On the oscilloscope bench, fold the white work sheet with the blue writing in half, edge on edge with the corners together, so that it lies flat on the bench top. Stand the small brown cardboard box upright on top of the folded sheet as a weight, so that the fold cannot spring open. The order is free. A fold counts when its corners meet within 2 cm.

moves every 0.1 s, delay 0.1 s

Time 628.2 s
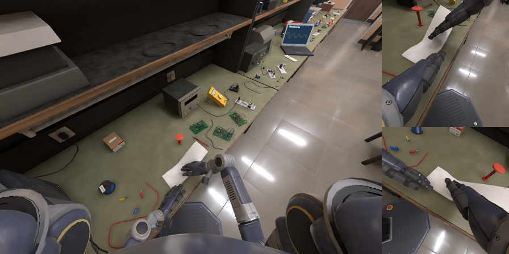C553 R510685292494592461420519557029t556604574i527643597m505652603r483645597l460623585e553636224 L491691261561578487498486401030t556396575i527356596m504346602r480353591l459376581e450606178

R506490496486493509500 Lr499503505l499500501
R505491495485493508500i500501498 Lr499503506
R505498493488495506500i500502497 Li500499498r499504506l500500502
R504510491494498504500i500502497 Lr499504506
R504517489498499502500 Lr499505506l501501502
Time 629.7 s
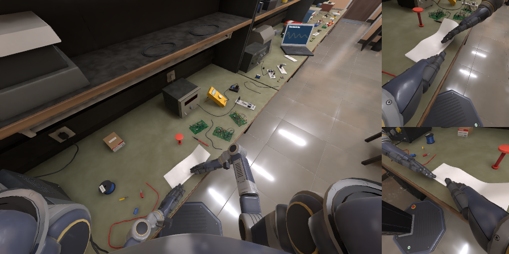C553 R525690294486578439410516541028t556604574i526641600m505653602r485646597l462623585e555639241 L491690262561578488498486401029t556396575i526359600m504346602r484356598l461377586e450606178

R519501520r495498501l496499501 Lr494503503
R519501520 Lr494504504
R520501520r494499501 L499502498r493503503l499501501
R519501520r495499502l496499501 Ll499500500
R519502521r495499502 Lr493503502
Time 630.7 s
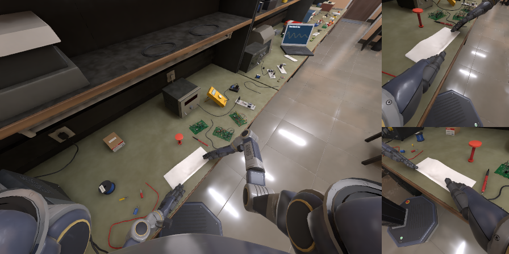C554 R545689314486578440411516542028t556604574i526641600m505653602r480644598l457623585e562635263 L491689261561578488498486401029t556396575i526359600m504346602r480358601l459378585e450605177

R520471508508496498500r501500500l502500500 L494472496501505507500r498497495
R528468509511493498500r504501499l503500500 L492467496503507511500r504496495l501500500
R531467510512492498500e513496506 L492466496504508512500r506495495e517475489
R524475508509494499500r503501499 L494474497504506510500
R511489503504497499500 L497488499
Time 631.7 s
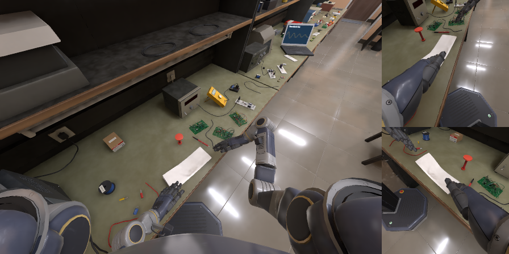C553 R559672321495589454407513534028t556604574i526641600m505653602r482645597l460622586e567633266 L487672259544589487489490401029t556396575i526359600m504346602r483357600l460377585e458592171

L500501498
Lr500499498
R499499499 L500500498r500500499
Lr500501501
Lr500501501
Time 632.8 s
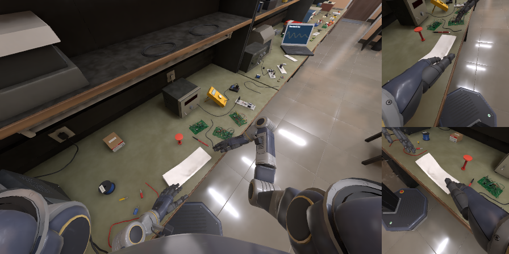C553 R559672321495589454407513534028t556604574i526641600m505653602r482645597l460622586e567633266 L487672259544589487489490401042t576423592i524373613m504358613r484361604l461378587e457592170

Li499511505m500521505r502516509l507509508
Lt469529500r501514506l504505504
Lt489511497l502504503
L499500500t494504498m500501500l501503502
R507496497 L490497512502502503500r500502500
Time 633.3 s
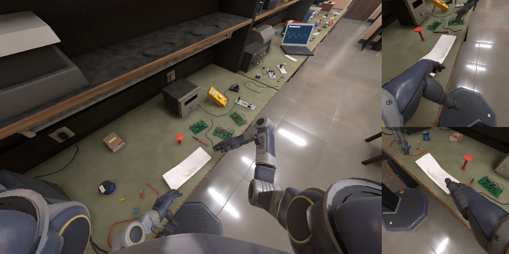C553 R559672321495589454407513534028t556604574i526641600m505653602r482645597l460622586e567633266 L487672259544589487489490401096t520510624i521394624m504393625r487391621l471393601e457592170

R517491495 L477493529506504507500
R523489496e517496499 L468491538508505508500t499501500
R523488496e529494496 L466492539507505508500
R523488495e532493494 L465493537507505509500
R523489495e530491494 L463494536507505509500
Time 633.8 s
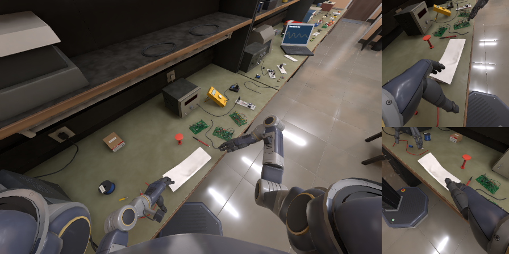C554 R568668319495589454407513534028t556604574i526641600m505653602r482645597l460622586e574632265 L474669274533594493483499402096t515513623i521394624m504393625r487393621l472396602e455605177

R516492495e520493496 L462494536506504509500
R506496497 L462495535506504509500
L461496534506505508500
L460497534506505508500
L460497533505504509500
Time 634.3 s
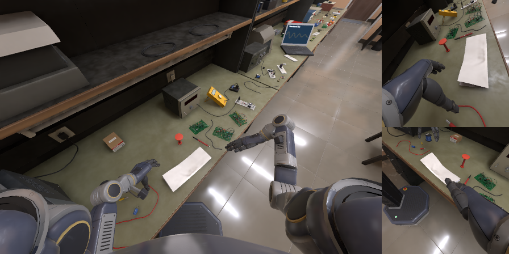C554 R575664317495589454407513534028t556604574i526641600m505653602r482645597l460622586e583629263 L453667295517599502473507404096t515512623i521394624m504393625r487393621l472396602e449623194

R500500499 L460497533505504509500
L460498532505504509500
L459499532505504509500
L459500531505505510500
L459500531505505510500
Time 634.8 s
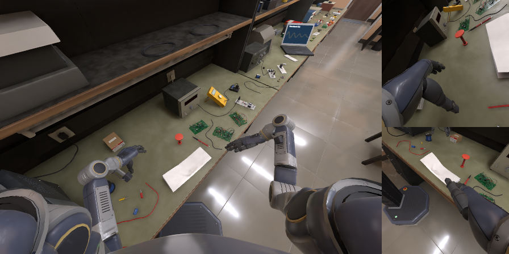C554 R575664317495589454407513534028t556604574i526641600m505653602r482645597l460622586e583629263 L430666314501599511464511407096t515512623i521394624m504393625r487393621l472396602e450636219

L458501531505505510500
L458502530505505511500
L458502529504505512500
L458503529504505512500
L458505529505505513500
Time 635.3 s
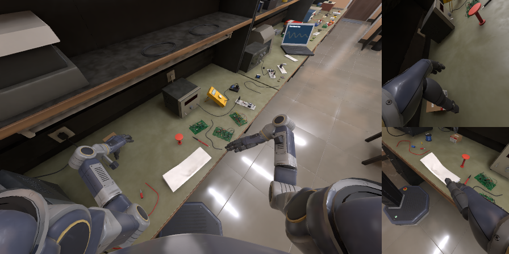C554 R575664317495589454407513534028t556604574i526641600m505653602r482645597l460622586e583629263 L407667332484597520453510413096t515512623i521394624m504393625r487393621l472396602e452638249

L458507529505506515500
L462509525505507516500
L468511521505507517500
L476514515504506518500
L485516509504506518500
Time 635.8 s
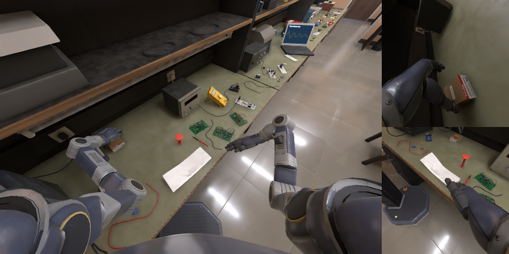C554 R575664317495589454407513534028t556604574i526641600m505653602r482645597l460622586e583629263 L385671348462587532440503420096t515512623i521394624m504393625r487393621l472396602e446633266

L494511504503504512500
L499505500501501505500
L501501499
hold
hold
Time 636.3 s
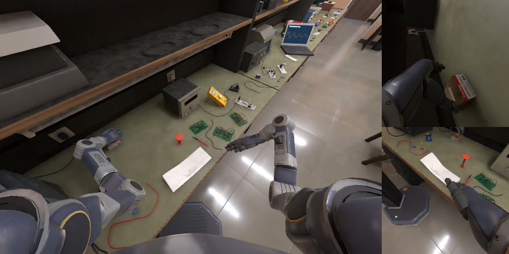C554 R575664317495589454407513534028t556604574i526641600m505653602r482645597l460622586e583629263 L380676351449578537436495423096t515512623i521394624m504393625r487393621l472396602e445634265

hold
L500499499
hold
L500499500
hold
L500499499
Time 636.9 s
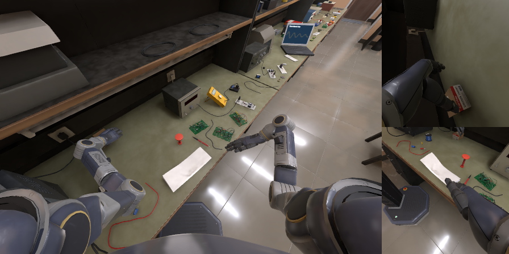C554 R575664317495589454407513534028t556604574i526641600m505653602r482645597l460622586e583629263 L380675351449578537436495423096t515512623i521394624m504393625r487393621l472396602e445634265

hold
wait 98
L487491502
L473485505501501501500
L467489510
L467498513501500501500
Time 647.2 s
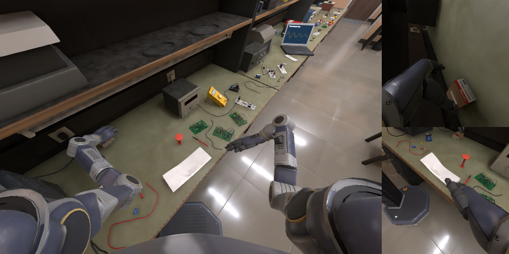C554 R575664317495589454407513534028t556604574i526641600m505653602r482645597l460622586e583629263 L372672353449577538436495424096t515512623i521394624m504393625r487393621l472396602e442632270

L469507514501500502500
L474515513501500502500
L483522510
L491525505
L495523503
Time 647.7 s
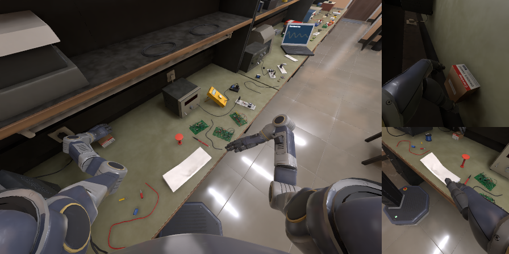C554 R575664317495589454407513534028t556604574i526641600m505653602r482645597l460622586e583629263 L359678360447576539436494424096t515512623i521394624m504393625r487393621l472396602e429624279

L496520502
L497517502
L497514502
L499508500
hold
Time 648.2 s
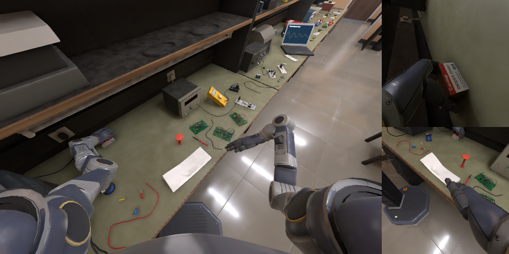C554 R575664317495589454407513534028t556604574i526641600m505653602r482645597l460622586e583629263 L357689362447576539436494424096t515513623i521394624m504393625r487393621l472396602e422619281

hold
Lt500494502i500505502m500504500r500505500l500503502
Lm500512500r500512500l501509505
Lm500512500r500512500
Lt501499500i500501500m500512500r500512500l501509504
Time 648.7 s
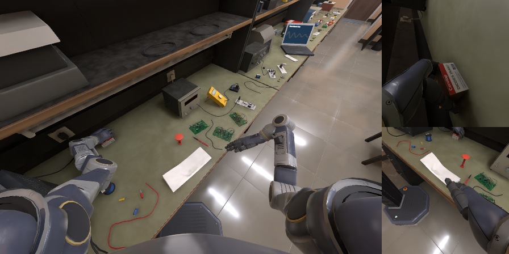C554 R575664317495589454407513534028t556604574i526641600m505653602r482645597l460622586e583629263 L357689362447576539436494424096t514513623i521394624m504401625r487401622l472401605e421619281

L500501499m500512500r500512500l500510503
Lm500512500r500512500l500510502
Lt501488503i500503501m499500500r500497500l500501500
Lt500473505i500507502m500499500r500493500l500494499
Lt500460504i500514503m500503499
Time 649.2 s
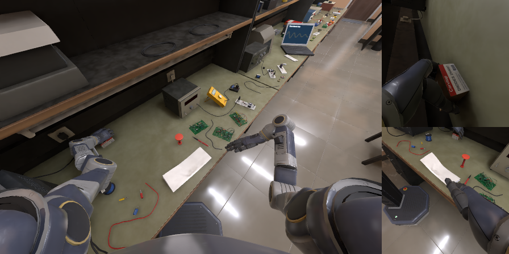C554 R575664317495589454407513534028t556604574i526641600m505653602r482645597l460622586e583629263 L357690362447576539436494424093t515512623i520398625m504412625r487412622l473412609e421619281

Lt500460503i500517504m500509499r500499500
L501500499t501465502i500518504m500510499r500505500
L501495499t502467502i500516503m500510499r500505500
L501489499m500511499r500501500
L500484499r500497500
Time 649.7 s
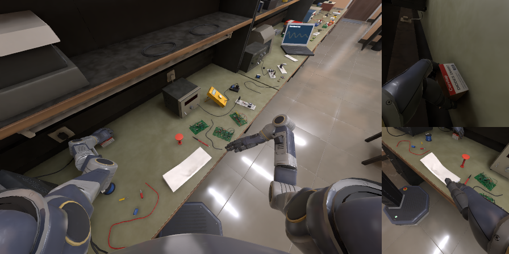C554 R575664317495589454407513534028t556604574i526641600m505653602r482645597l460622586e583629263 L357689362448576539436494424084t513504624i521399626m504411625r487410622l472406608e422619281

L500484499
L500490499
Lt503467502m500509499r500503500
L501499499
hold
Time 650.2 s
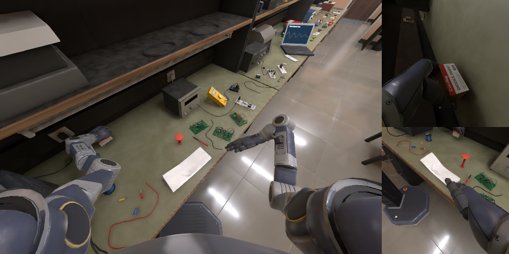C554 R575664317495589454407513534028t556604574i526641600m505653602r482645597l460622586e583629263 L357684362447576539436494424084t514505624i521399626m504412625r487409622l472406608e424621281

Lr500497500
L503498498500501500500
L514495494497507500500
L526491489494514501500r500503500
L533489487493516501500
L536489486492516501500
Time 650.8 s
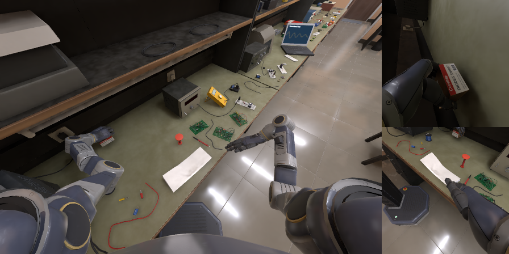C554 R575664317495589454407513534028t556604574i526641600m505653602r482645597l460622586e583629263 L363682359451577541428491431084t514505624i521399626m504412625r487408622l472406608e427623279

L537490485492517500500r500497500e515508495
L539490484492517500500e515507494
L541490483493517500500e514508491
L543490482493517499500r500503500
L544490481493517499500
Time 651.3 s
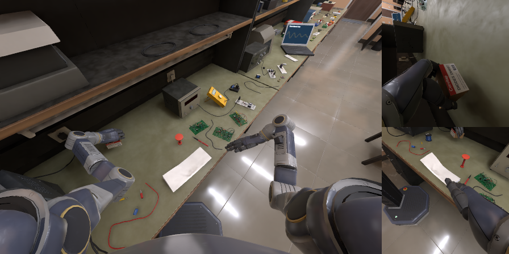C554 R575664317495589454407513534028t556604574i526641600m505653602r482645597l460622586e583629263 L384677351464582543410482459084t514505624i521399626m504412625r487407622l472406608e436629274

L545491481493517499500
L546492481493516499500r500497500
L546492481494516499500
L546492481495515498500
L546492481495515497500r500503500
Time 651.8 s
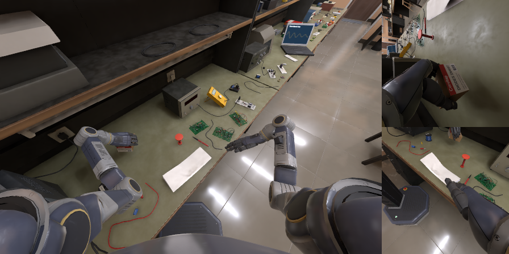C554 R575664317495589454407513534028t556604574i526641600m505653602r482645597l460622586e583629263 L409672341478588542403479491084t514505624i521399626m504412625r487408622l472406608e443634266

L545493480495515497500
L545494480496514497500
L546495481497514497500r500497500
L546495481497514497500
L545495480498514496500
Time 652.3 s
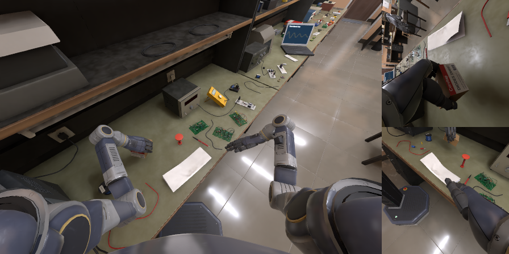C554 R575664317495589454407513534028t556604574i526641600m505653602r482645597l460622586e583629263 L435669331493592539403484520084t514505624i521399626m504412625r487410622l472406608e448637257

L545496480499514496500t502468502i499514503r500504500
L545497480499514496500
L545497480500514495500
L544498480501514494500r500497500
L544500480502514493500
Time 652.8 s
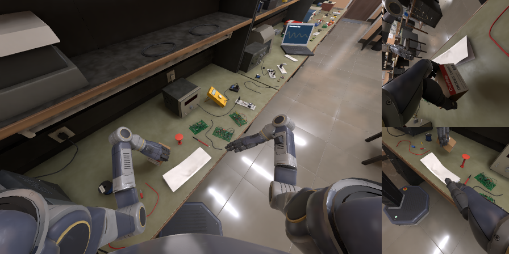C554 R575664317495589454407513534028t556604574i526641600m505653602r482645597l460622586e583629263 L461667320509593537411491545084t514505624i520400626m504412625r487411622l472406608e450638247

L543502480504515492500
L540504481505515492500m500509500r500502500
L534506483507514491500r500504500
L528509485510513490500
L518512489512511490500r500497500
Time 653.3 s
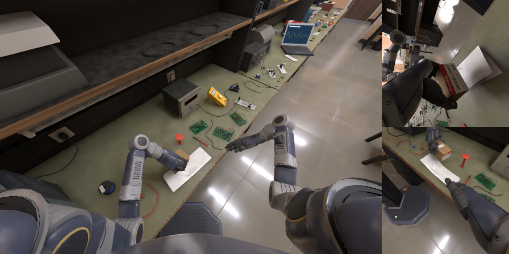C554 R575664317495589454407513534028t556604574i526641600m505653602r482645597l460622586e583629263 L484669310532587538426497568084t514504624i520400626m504411626r487410622l472406608e449639238

L509514493512509491500
L503518496507505495500
L500523498r500504500
L500524499
L499522500
